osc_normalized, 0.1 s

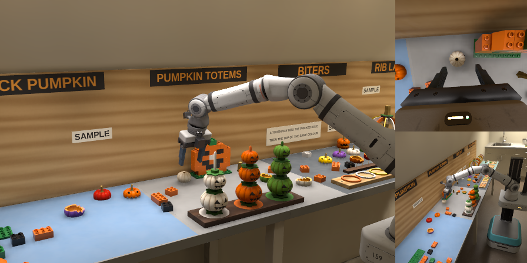R 373 -691 889, 0 -30 -95, -100 -1 0, 69. Base. Camera 1152 578 1334, -52 -82 -22, -84 54 1

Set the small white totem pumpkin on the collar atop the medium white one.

[0.020, -0.037, -0.027, 0.003, -0.011, -0.020, -0.26, 0.000, 0.000, 0.000]
